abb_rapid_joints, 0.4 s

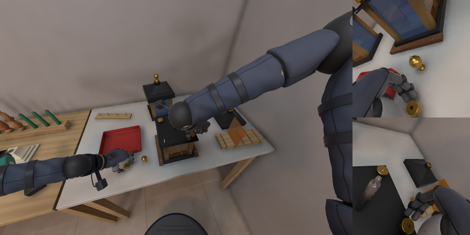R joints 122 13 -120 121 82 -85 142, 444 -69 183, 1 1 -100, 78 -63 0, 31, tips 15 24 125, 24 70 125, 6 70 125, -10 40 66, -22 39 60. L joints 85 80 -125 132 30 -28 43, 375 243 16, 5 -2 -100, -78 63 -5, 33, tips 15 -22 124, 24 -71 125, 6 -71 125, -10 -40 66, -21 -39 59. Torso joints 695. Base. Head 0 45. Camera 131 0 590, 71 0 -70, 0 -100 0
T_ROB_R: MoveAbsJ [121.7,12.8,-119.8,120.8,82.4,-85.0,142.1], vmax, fine, tool0;
T_ROB_R: g_MoveTo 31.0;
T_ROB_R: Set_thumb [14.6,23.7,124.8];
T_ROB_R: Set_index [23.6,69.6,125.3];
T_ROB_R: Set_middle [6.0,69.7,125.4];
T_ROB_R: Set_ring [-9.8,40.1,66.0];
T_ROB_R: Set_little [-21.7,38.7,59.9];
T_ROB_L: MoveAbsJ [85.5,79.9,-125.0,131.8,30.4,-28.0,42.8], vmax, fine, tool0;
T_ROB_L: g_MoveTo 33.4;
T_ROB_L: Set_thumb [15.2,-22.4,124.1];
T_ROB_L: Set_index [23.6,-70.7,125.2];
T_ROB_L: Set_middle [6.0,-70.9,124.7];
T_ROB_L: Set_ring [-9.6,-39.9,66.4];
T_ROB_L: Set_little [-21.0,-39.1,59.4];
Set_torso [695.3];
Set_base [0.0,0.0,0.0];
Set_head [0.0,44.8];

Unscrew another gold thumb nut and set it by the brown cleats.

T_ROB_R: MoveAbsJ [115.4,6.6,-116.6,103.4,103.1,-99.4,167.0], vmax, fine, tool0;
T_ROB_R: g_MoveTo 17.3;
T_ROB_R: Set_thumb [14.9,32.9,123.9];
T_ROB_R: Set_index [23.6,64.6,125.3];
T_ROB_R: Set_middle [6.0,64.7,125.4];
T_ROB_R: Set_ring [-9.9,40.6,65.5];
T_ROB_R: Set_little [-21.4,39.1,59.5];
T_ROB_L: MoveAbsJ [84.9,79.9,-125.0,131.4,29.5,-27.5,43.5], vmax, fine, tool0;
T_ROB_L: g_MoveTo 35.0;
T_ROB_L: Set_thumb [15.7,-21.3,125.3];
T_ROB_L: Set_index [23.6,-70.8,125.2];
T_ROB_L: Set_middle [6.0,-71.1,124.5];
T_ROB_L: Set_little [-21.6,-39.1,58.9];
Set_head [0.1,44.9];
